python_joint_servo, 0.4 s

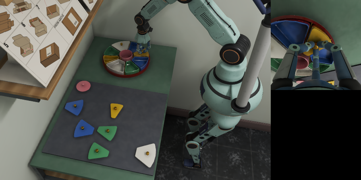R joints 21 41 96 2 38 -148, 487 -196 69, -1 -1 -100, -57 82 0, 9, tips 0 -13 146, 11 6 146, -11 7 146. Torso joints 308. Base. Camera 265 1047 1177, 14 -63 -77, -98 -21 0
arm.servo_j([0.369, 0.715, 1.678, 0.038, 0.667, -2.578])
arm.gripper.move(0.009)
arm.move_thumb(0.000, -0.013, 0.146)
arm.move_index(0.011, 0.006, 0.146)
arm.move_middle(-0.011, 0.007, 0.146)
torso.move(0.308)
base.move(0.000, 0.000, 0.000)

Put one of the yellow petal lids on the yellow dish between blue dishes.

arm.servo_j([0.370, 0.730, 1.673, 0.040, 0.656, -2.580])
arm.gripper.move(0.008)
arm.move_thumb(0.000, -0.014, 0.147)
arm.move_index(0.012, 0.006, 0.147)
arm.move_middle(-0.012, 0.007, 0.146)
